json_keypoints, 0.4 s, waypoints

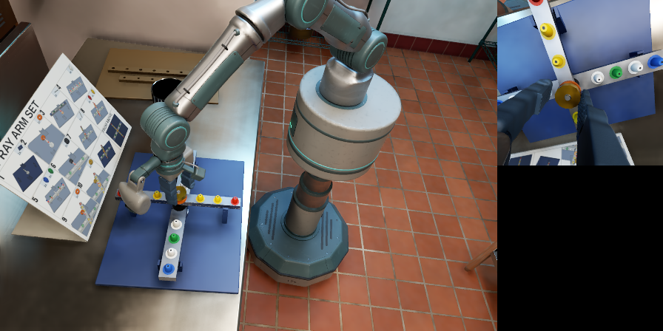R 457 515 1005, 0 0 -100, 44 90 0, 47. Base. Camera 262 1022 1777, 3 -65 -76, -98 -15 10
{"arm": {"points": [457.4, 514.8, 1124.6, 442.9, 484.6, 1004.6, 472.1, 544.9, 1004.6]}, "base": [0.0, 0.0, 0.000]}

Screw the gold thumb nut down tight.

{"arm": {"points": [455.5, 512.8, 1176.4, 436.0, 471.6, 1056.7, 474.7, 552.8, 1056.2]}, "base": [0.5, -0.4, 0.000]}
